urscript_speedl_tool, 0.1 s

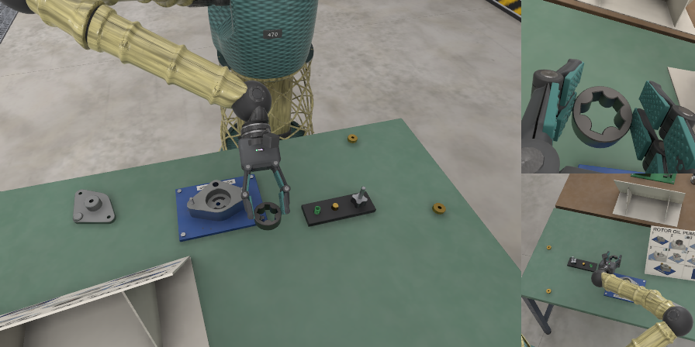R 1 546 350, 13 51 -85, -99 0 -16, 57. Camera 664, -2 78 63, 100 2 0

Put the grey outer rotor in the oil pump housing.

speedl(in_tool([-0.063, 0.171, -0.125, -0.07, 0.01, 0.05]), a=5)
rq_move(145)
